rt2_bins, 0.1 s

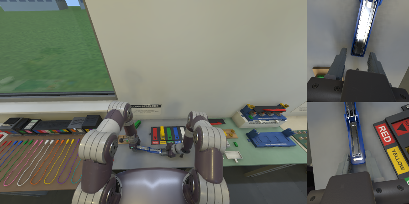R 329 -76 19, 13 72 -69, 98 -17 1, 33. L 364 133 39, 0 0 -100, -99 15 0, 48. Base. Camera 24 -3 889, 71 -2 -70, -3 -100 0

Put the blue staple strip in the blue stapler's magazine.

0 128 128 128 128 128 128 193 132 142 135 128 128 145 126 128 128 128
